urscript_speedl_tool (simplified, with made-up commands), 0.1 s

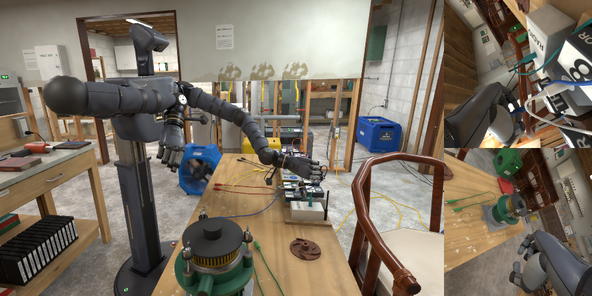R -166 280 688, -32 94 -12, 34 0 -94, 7, tips 18 31 107, 18 64 108, 7 43 74, -10 40 66, -21 39 60. L 376 391 873, 95 25 18, -19 4 98, 1, tips 17 -35 106, 18 -56 108, 6 -45 63, -11 -43 56, -22 -42 51. Base. Camera 532, -1 30 96, 100 3 0

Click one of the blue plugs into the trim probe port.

right: speedl(in_tool([0.000, 0.000, 0.000, 0.00, 0.00, 0.00]), a=5)
right: rq_move(235)
right: set_thumb([0.000, 0.000, 0.000])
right: set_index([0.000, 0.000, 0.000])
right: set_middle([0.000, 0.000, 0.000])
right: set_ring([0.000, 0.000, 0.000])
right: set_little([0.000, 0.000, 0.000])
left: speedl(in_tool([0.015, -0.005, 0.005, 0.00, 0.00, 0.00]), a=5)
left: rq_move(255)
left: set_thumb([0.000, 0.000, 0.000])
left: set_index([0.000, 0.000, 0.000])
left: set_middle([0.000, 0.000, 0.000])
left: set_ring([0.000, 0.000, 0.000])
left: set_little([0.000, 0.000, 0.000])
set_base([0.000, 0.000, 0.00])
